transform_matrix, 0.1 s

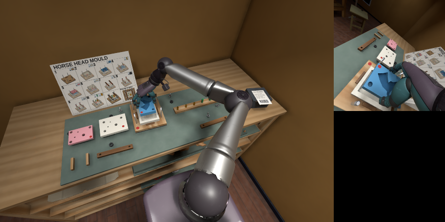R 570 57 123, -1 1 -100, 3 100 1, 79, tips 15 3 125, 23 98 127, 6 96 125, -10 43 56, -22 42 51. Base. Camera 14 128 751, 59 -20 -78, -32 -95 0
matrix: -1.000 0.027 -0.011 0.570 0.027 1.000 0.013 0.057 0.012 0.013 -1.000 0.123; gripper: 0.079; thumb: 0.015 0.003 0.125; index: 0.023 0.098 0.127; middle: 0.006 0.096 0.125; ring: -0.010 0.043 0.056; little: -0.022 0.042 0.051
base: 0.000 0.000 0.000

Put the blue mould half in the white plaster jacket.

matrix: -1.000 0.027 -0.011 0.570 0.027 1.000 0.014 0.057 0.012 0.013 -1.000 0.092; gripper: 0.064; thumb: 0.016 0.033 0.122; index: 0.022 0.087 0.129; middle: 0.006 0.077 0.124
